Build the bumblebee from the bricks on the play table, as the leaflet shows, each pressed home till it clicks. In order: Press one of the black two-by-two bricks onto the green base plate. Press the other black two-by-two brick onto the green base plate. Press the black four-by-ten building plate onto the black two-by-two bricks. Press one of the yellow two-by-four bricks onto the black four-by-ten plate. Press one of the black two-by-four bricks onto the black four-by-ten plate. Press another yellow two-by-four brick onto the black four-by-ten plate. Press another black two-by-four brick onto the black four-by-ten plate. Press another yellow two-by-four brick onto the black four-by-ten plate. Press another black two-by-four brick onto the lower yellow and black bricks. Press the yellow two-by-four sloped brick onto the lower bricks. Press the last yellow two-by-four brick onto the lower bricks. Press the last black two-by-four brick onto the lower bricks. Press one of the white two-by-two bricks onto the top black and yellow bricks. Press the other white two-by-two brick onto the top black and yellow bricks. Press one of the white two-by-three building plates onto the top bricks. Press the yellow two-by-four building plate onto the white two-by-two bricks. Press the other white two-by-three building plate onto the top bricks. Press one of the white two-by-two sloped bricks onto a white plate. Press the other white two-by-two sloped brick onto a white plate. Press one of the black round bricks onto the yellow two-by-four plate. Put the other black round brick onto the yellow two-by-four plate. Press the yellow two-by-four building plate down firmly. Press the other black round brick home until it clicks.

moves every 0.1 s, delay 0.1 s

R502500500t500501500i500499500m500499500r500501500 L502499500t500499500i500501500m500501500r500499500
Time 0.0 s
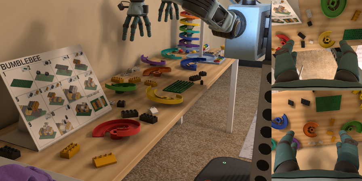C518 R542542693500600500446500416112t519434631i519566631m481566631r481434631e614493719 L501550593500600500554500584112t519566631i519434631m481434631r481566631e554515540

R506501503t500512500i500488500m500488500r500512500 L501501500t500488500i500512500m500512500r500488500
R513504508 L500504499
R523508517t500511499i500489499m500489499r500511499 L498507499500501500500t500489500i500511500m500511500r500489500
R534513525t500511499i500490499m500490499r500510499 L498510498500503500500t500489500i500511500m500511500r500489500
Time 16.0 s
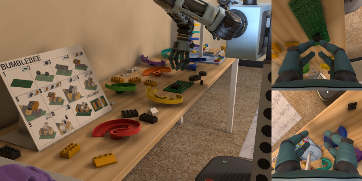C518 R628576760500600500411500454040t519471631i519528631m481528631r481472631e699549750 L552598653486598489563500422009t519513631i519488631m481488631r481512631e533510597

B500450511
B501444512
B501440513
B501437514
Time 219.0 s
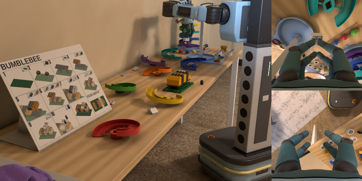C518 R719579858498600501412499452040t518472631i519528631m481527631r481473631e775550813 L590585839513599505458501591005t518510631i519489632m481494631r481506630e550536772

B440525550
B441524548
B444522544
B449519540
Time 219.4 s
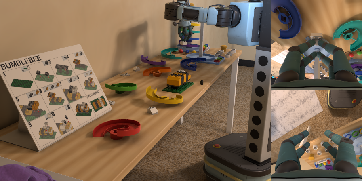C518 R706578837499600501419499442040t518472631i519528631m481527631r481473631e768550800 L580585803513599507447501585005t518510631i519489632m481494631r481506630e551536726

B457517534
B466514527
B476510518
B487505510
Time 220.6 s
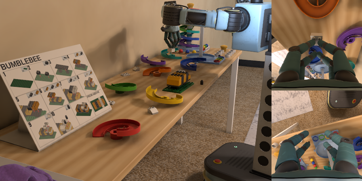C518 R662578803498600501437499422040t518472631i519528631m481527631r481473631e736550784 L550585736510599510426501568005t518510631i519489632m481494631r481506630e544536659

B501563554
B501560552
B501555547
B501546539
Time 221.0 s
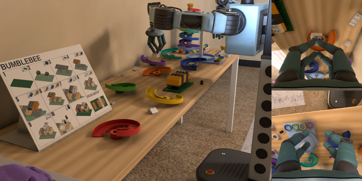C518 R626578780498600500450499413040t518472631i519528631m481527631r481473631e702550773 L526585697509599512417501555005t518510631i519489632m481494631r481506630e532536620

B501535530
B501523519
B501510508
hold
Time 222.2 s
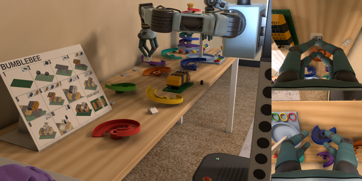C518 R609578767498600500457499410040t518472631i519528631m481527631r481473631e682550764 L516585677508599512413501549005t518510631i519489632m481494631r481506630e527536595

L536498496
L548498495
L560498495t500491496i500515493m500510495r500490495
L568498494t500489495i500517492m500512494r500488494
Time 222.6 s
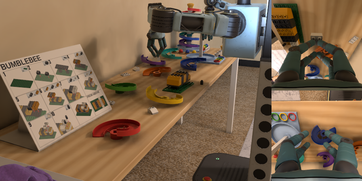C518 R609578767498600500457499410040t518472631i519528631m481527631r481473631e682550764 L529584676507599512413500549005t518510631i519489632m481494631r481506630e527535593

L572499493t500488495i500519491m500514493r500486493
L571501493t500487494i500521490m500516492r500484492
L565506494t500485493i500523488m500518490r500482490
L556512495m500519489r500481489e499498516
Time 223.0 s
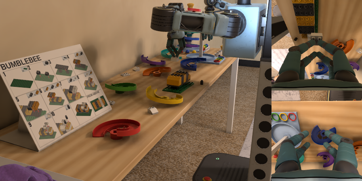C518 R609578767498600500457499410040t518472631i519528631m481527631r481473631e682550764 L554584675506599512413500548005t518509631i519489632m481495630r481506630e527534594

L540520496
L524525497
L511524498
L504519498
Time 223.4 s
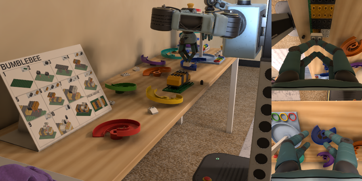C518 R609578768498600500457499410040t518472631i519528631m481527631r481473631e682550764 L567592674507599512413500549005t518509631i519489632m481495630r481506630e527535600

L502510498501500500500t500489495i500518492m500513494r500487494
Lt500492497i500512495m500507497r500493497
hold
L500500499m500508496r500492496
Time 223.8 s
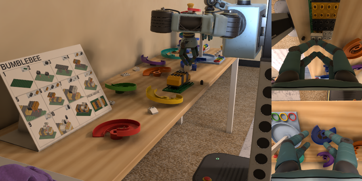C518 R609578767498600500457499410040t518472631i519528631m481527631r481473631e682550764 L568595674507599513413500549005t518510631i519489632m481494631r481506631e527537600

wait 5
L501499498
hold
L501498498
hold
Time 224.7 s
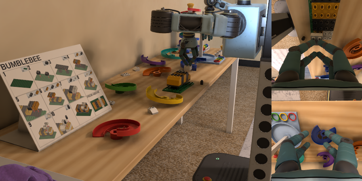C518 R609578767498600500457499410040t518472631i519528631m481527631r481473631e682550764 L568595674507599513413500549005t518509632i519489632m481494631r481506630e527537600

hold
hold
L500503499
L499507500500500499500
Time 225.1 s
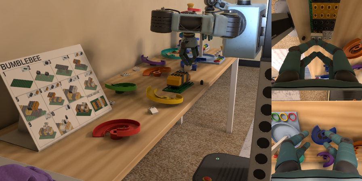C518 R609578767498600500457499410040t518472631i519528631m481527631r481473631e682550764 L568595673507599513413500549005t518509632i519489632m481494631r481506630e527537600

L499512500
L498514500500500498500
L497514499
L496511498
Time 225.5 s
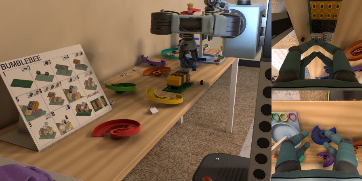C518 R609578767498600500457499410040t518472631i519528631m481527631r481473631e682550764 L568599674508599513413501549005t518509632i519489632m481494631r481506630e527539600

L497508498
L499506498
L500505498
L500505499
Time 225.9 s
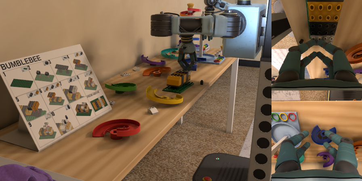C518 R609578767498600500457499410040t518472631i519528631m481527631r481473631e682550764 L567602674509599513413502549005t518509631i519489632m481494631r481506630e527541599

L500506499t500491496i500515493m500510495r500490495
L501508499t500490495i500517492m500512494r500488494
L501508499t500488495i500519491m500514493r500486493
L501508498500500500500t500487494i500521489m500516491r500484491
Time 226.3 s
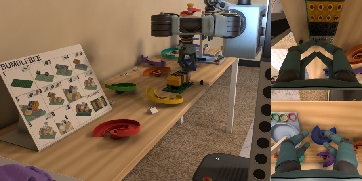C518 R609578767498600500457499410040t518472631i519528631m481527631r481473631e682550764 L567603674509599513413502548005t518509631i519488632m481495630r481506630e527541599

Lt500486493i500523488m500518490r500482490
Lt500485493i500524488m500519489r500481490
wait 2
L500503498
L501498498m500518490r500482490
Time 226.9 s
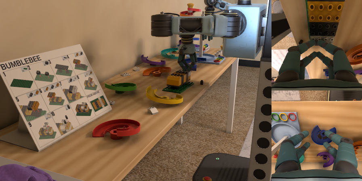C518 R610578767498600500457499410040t518472631i519528631m481527631r481473631e682550764 L567603674508599512412501548005t518509631i519488631m481495630r481505630e527541599

Lt500490495i500518492m500512493r500488493
L501498499t500498498i500506497m500500498r500500498
L501498499t500504500i500498499m500492500r500508500
Lt500505500i500497499m500492501r500508501
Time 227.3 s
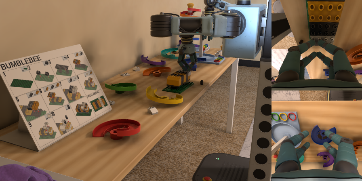C518 R609578767498600500457499410040t518472631i519528631m481527631r481473631e682550764 L567603673509599512412502548005t518510631i519489631m481494630r481506630e527541599

Lt500505501i500496500
L500498499t500502501m500496501
L500492499i500499500
L500484499
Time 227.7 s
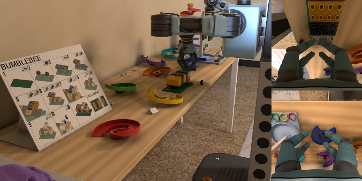C518 R609578767498600500457499410040t518472631i519528631m481527631r481473631e682550764 L567603674509599513413502548013t518515631i519486631m481487631r481513631e527541599

L500475499500499500500
L497468497500497500500t500499499m500501500
L486464491500494500500t500495498i500505498m500506498r500495498
L473464484500489500500t500498500i500502500m500502500r500499500
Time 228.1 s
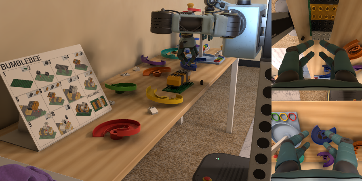C518 R609578768498600500457499410040t518472631i519528631m481527631r481473631e682550764 L566593673509599513411502546012t518514631i519486631m481486631r481514631e527538598

L456474476501482500500t500496499i500505498m500506498r500494498
L444487470501475500500t500493497i500511496m500511495r500489496
L438499466500470500500t500501500i500499501m500498501r500501501e512502446
L436506465500468500500r500505502e515502451
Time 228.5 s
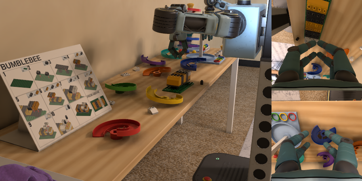C518 R609578767498600500457499410040t518472631i519528631m481527631r481473631e682550764 L550585665506599516403502525000t518508629i519493628m481494628r481507629e529535584

L435510466500467501500e515506460
L435512466500466501500t500502501e515507465
L435512466500465501500
L435513465500465501500
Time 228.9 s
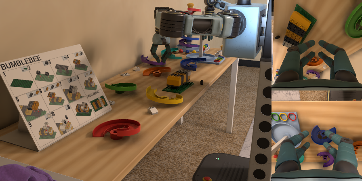C518 R609578767498600500457499410040t518472631i519528631m481527631r481473631e682550764 L530587654500598517401502489008t518512631i519488631m481488631r481512631e535537568

L438513462500466502500
L440513458500466502500
L444512454500466502500
L447513450500465502500
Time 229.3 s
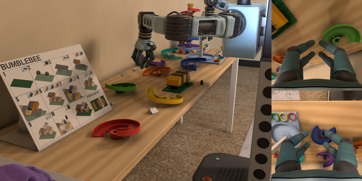C518 R609578767498600500457499410040t518472631i519528631m481527631r481473631e682550764 L505592639492598516416502445009t518513631i519488631m481488631r481513631e539539560

L448513448499465502500
L449513448499466502500
L449513448499468501500
L450513449500472501500e501501498
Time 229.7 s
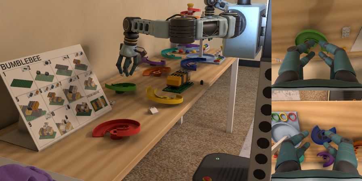C518 R609578767498600500457499410040t518472631i519528631m481527631r481473631e682550764 L486597620485598511446501416009t518513631i519488631m481488631r481513631e543541555

L453514452499478502500e498501502
L458515457499484502500e496501505
L466516465
L474517473499495501500
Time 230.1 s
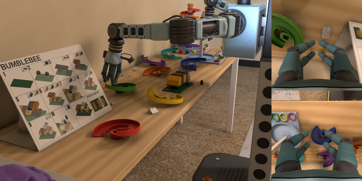C518 R609578767498600500457499410040t518472631i519528631m481527631r481473631e682550764 L472601605482598507468501405009t518513631i519488631m481488631r481513631e543541556

L484517483
L493516491
L498510497
L500505499
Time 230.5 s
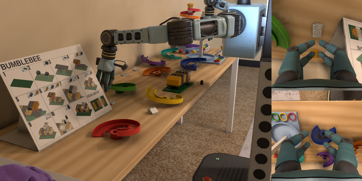C518 R609578767498600500457499410040t518472631i519528631m481527631r481473631e682550764 L465607598482598506472501404009t518513631i519488631m481488631r481513631e541543558

hold
hold
hold
L501499500
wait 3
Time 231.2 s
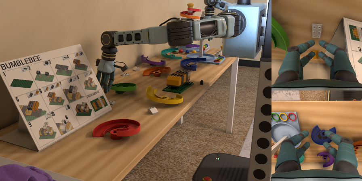C518 R609578767498600500457499410040t518472631i519528631m481527631r481473631e682550764 L464608598481598505472500404009t518513631i519488631m481488631r481513631e541543558

hold
L501499501
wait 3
L501507500500502500500
L501514500500503500500
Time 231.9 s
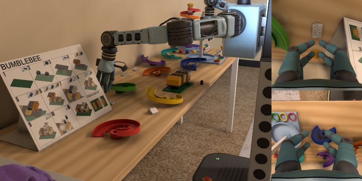C518 R609578767498600500457499410040t518472631i519528631m481527631r481473631e682550764 L464608598481598505472500404009t518513631i519488631m481488631r481513631e541543558

L501520500500504500500
L501521500500504500500
L501520499
L501516499
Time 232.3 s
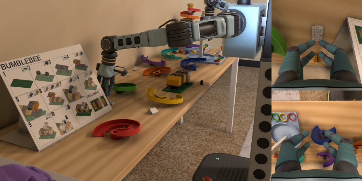C518 R609578767498600500457499410040t518472631i519528631m481527631r481473631e682550764 L465614598482598506468500405009t518513631i519488631m481488631r481513631e540545559

L501511500
L501506500
L501503500
hold
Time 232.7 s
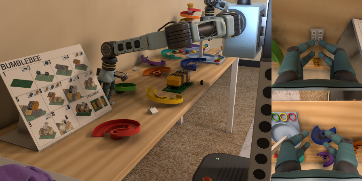C518 R609578767498600500457499410040t518472631i519528631m481527631r481473631e682550764 L465619598482598506467500406009t518513631i519488631m481488631r481513631e540546560

Lt500495500i500504500m500505500r500496500
hold
Lt501500500i500504500m500505500r500496500
Li500505500m500505500r500496500
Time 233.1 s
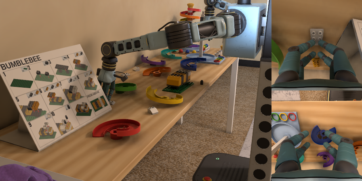C518 R609578767498600500457499410040t518472631i519528631m481527631r481473631e682550764 L465619598482598506467500406006t518511632i519489631m481491631r481510631e540546560

Li500501500r500496501
Lt500499500i500502500m500501500r500499500
Lt500493498i500509496m500508496r500493496
Lt500488495i500516492m500516491r500485491
Lt500485493i500521489m500520488r500481489
hold
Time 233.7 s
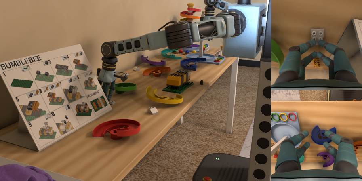C518 R609578767498600500457499410040t518472631i519528631m481527631r481473631e682550764 L465619598482598506467500406005t519512631i519490631m481495630r481506630e540546560

hold
L500494499
L500485499500501500500
L501472500500502500500t500488494i500518490m500516491r500485492
L505463502500505500500t500492497i500512494m500510495r500491496
L514457509500513500500t500493498i500510496m500508497r500493497
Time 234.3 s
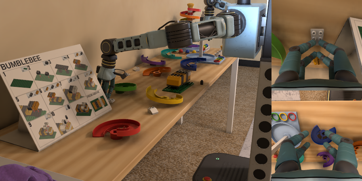C518 R609578767498600500457499410040t518472631i519528631m481527631r481473631e682550764 L465615598482598507466500406005t519511631i519490631m481495630r481506630e540545559

L523455516500522500500t500492497i500512494m500510495r500491495
L533462522500531499500t500491496i500515493m500512494r500489494
L538471525500538499500t500489495i500517492m500514492r500487493
L540479527500542499500t500488495i500519491m500516491r500485492
